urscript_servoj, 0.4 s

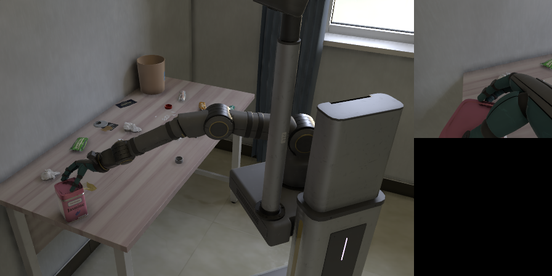R joints -72 72 -3 45 -45 6 120, 292 700 123, -25 76 -60, 96 28 -6, 62, tips 14 -4 105, 18 67 105, 4 74 105. Torso joints 491. Camera -853 657 942, 80 -30 -52, -35 -94 1
servoj([-1.2605, 1.2488, -0.0544, 0.7919, -0.7863, 0.1115, 2.0863])
rq_move(58)
set_thumb([0.014, -0.004, 0.105])
set_index([0.018, 0.067, 0.105])
set_middle([0.004, 0.074, 0.105])
set_torso([0.491])

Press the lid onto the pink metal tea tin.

servoj([-1.2666, 1.3048, -0.0684, 0.7426, -0.7793, 0.1083, 2.0944])
rq_move(105)
set_thumb([0.013, 0.010, 0.107])
set_index([0.018, 0.061, 0.105])
set_middle([0.004, 0.067, 0.104])
